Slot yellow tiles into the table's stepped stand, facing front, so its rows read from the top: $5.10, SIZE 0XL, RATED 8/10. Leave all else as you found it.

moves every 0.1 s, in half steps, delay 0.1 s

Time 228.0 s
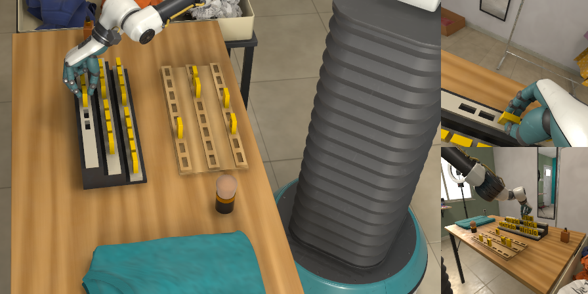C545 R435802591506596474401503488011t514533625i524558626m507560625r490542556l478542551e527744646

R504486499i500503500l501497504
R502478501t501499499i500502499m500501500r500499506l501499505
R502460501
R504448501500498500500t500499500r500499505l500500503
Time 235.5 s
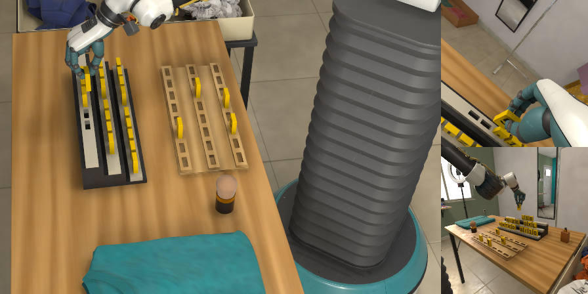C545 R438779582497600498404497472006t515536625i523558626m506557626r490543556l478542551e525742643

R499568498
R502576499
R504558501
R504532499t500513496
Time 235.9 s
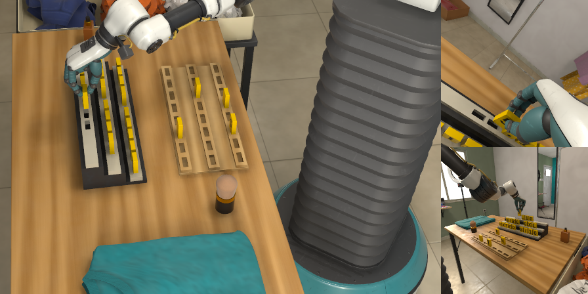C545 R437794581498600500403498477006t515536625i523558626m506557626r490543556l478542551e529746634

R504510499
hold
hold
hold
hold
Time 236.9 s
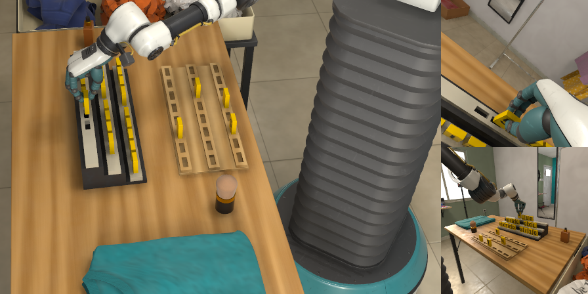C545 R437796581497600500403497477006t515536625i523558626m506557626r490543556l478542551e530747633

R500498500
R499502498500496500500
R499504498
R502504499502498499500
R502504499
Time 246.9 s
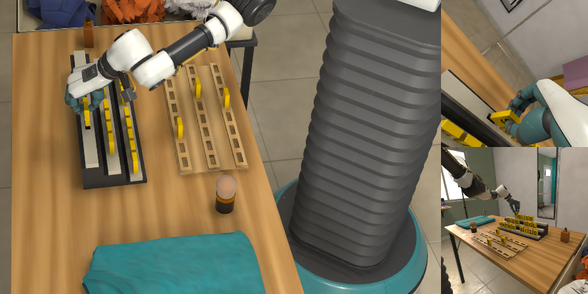C545 R439797571493596526403499477006t515536624i524557625m507557625r490542556l478541551e532741609

R506504498499500502500
R506506498
R504506501
R502506501
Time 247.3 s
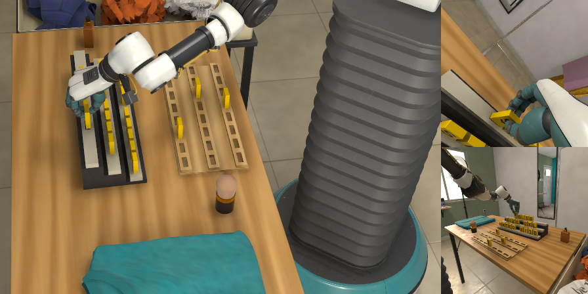C545 R439799570492596525403498477006t515536624i524557625m507557625r490542556l478541551e533742609

R502506501
R504506501
R504510501
R504510501
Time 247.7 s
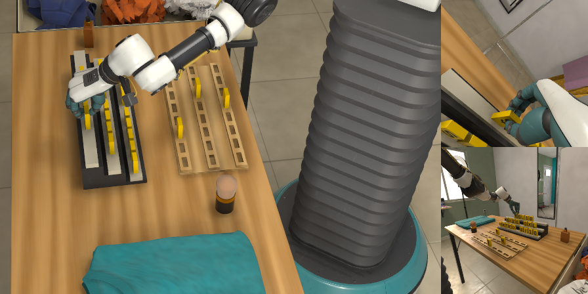C545 R439800570492596525403498477006t514536624i524557625m507557625r490542556l478541551e533741608

hold
Rt502511497m499493497r500501499l500501500
hold
hold
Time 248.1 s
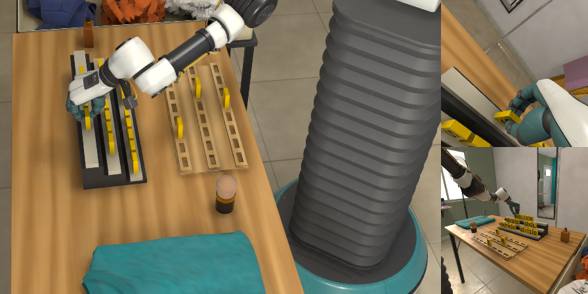C545 R439802570492596525403498477007t515536624i524557625m507557625r490542556l478541551e533741608

hold
hold
hold
R505494503
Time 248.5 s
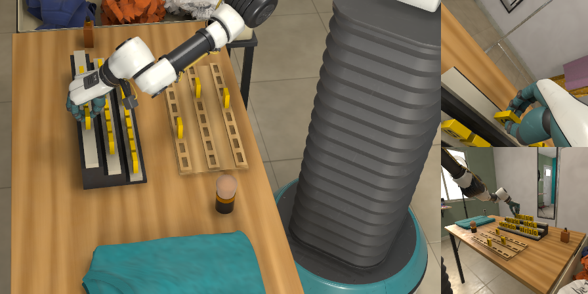C545 R439802570492596525403498477007t515535624i524557625m507557625r490543556l478542551e533741608

hold
hold
Rm499494497
R502496501t501505499i500498500m500497499
Rt500499500i500501500m500501500
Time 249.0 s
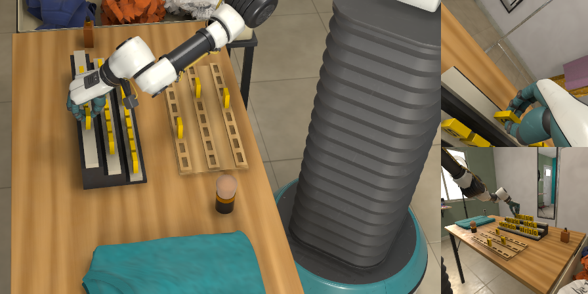C545 R439802570492596525403498477007t515535624i524557625m506557625r490543556l478542551e533741608

Rt500498500i500502500m500503500
Rt500496500i500504500m500504500
hold
R504492501t500498500m500504500r500499502l500499501
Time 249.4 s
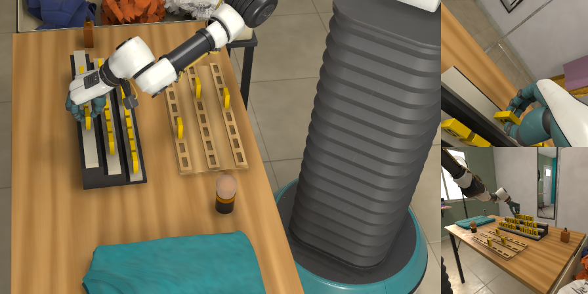C545 R439802570492596525403498477013t515532624i524560625m506560625r490543556l478542551e533741608

R504488501i500501500r500499504l501498503
R502482501t500498500i500503500m500504500r500498507l501498506
R502468501l500500504
R505458503r500499503l500499503
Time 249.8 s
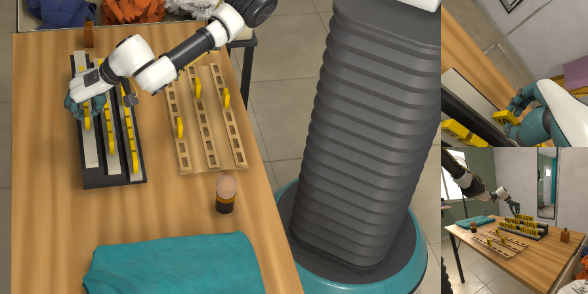C545 R439800570492596525403498477018t515530624i524563625m506564625r490541561l479540555e533742609

R513460503r500500502l500500502
R526468506r500500502
R550468510l500500502
R572466514r500500502
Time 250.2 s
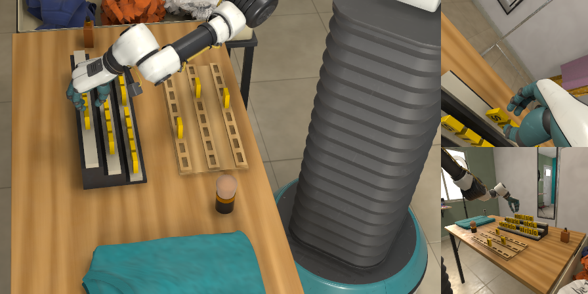C545 R443793571492596525403498477021t515529624i524565625m507565625r490540564l478540558e534745613

R585462517
R583462516500500500500l501500501
R563472511
R537484507
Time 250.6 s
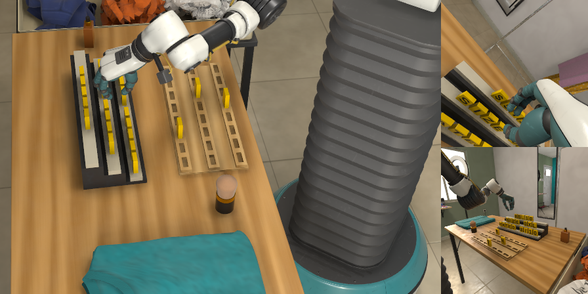C545 R457786574491596525403497477021t515529624i524565625m507565625r490540565l478539559e541754624

R517492502
hold
hold
hold
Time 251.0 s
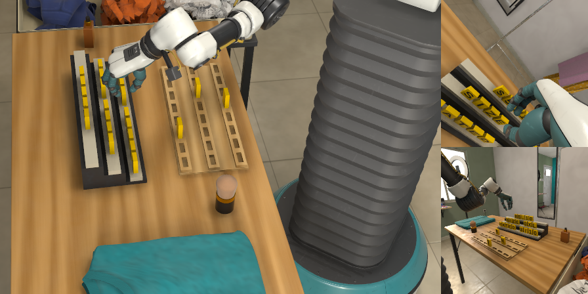C545 R462785575492596525403497477021t515529624i524565625m507565625r490541566l479539560e543756627

R502496501
hold
hold
hold
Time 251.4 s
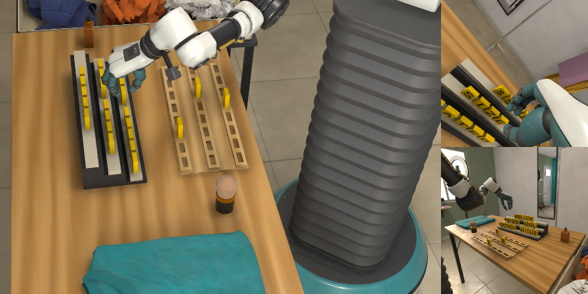C545 R462785575492596525403498477021t515529624i524565625m507565625r490541566l479539560e542756627

hold
hold
hold
hold
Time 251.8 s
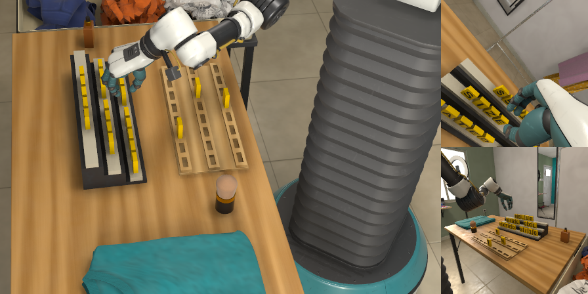C545 R462785575492596525403498477021t515529624i524565625m507565625r490541566l479539560e542756627

done
